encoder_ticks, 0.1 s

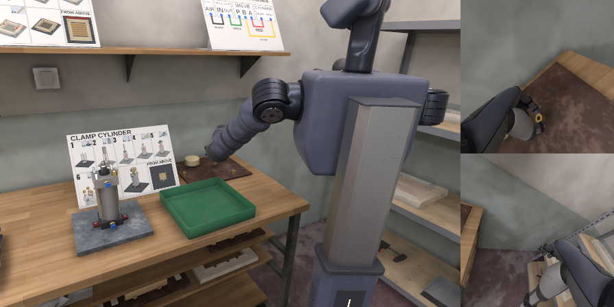R joints 84 33 -70 116 -125 102 -104, 522 -94 368, 0 0 -100, 100 -7 0, 96, tips 15 -12 123, 21 106 124, 4 106 125, -13 107 122, -28 104 102. L joints 36 28 -24 59 15 -57 37, 669 392 40, -1 0 -100, -90 -44 1, 4, tips 15 -32 124, 16 -59 125, 7 -44 64, -10 -41 57, -22 -41 52. Torso joints 808. Camera -750 363 647, 93 -3 -37, -2 -100 4
3009,2429,1257,3365,631,3203,863,96,15,-12,123,21,106,124,4,106,125,-13,107,122,-28,104,102,2461,2365,1772,2725,2216,1395,2470,4,15,-32,124,16,-59,125,7,-44,64,-10,-41,57,-22,-41,52,808

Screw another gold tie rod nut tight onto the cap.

3009,2428,1257,3367,632,3205,865,96,15,-12,123,21,106,124,4,106,125,-13,107,122,-28,104,102,2423,2410,1797,2834,2229,1323,2489,0,16,-45,120,17,-48,121,7,-45,62,-11,-42,56,-21,-41,51,808
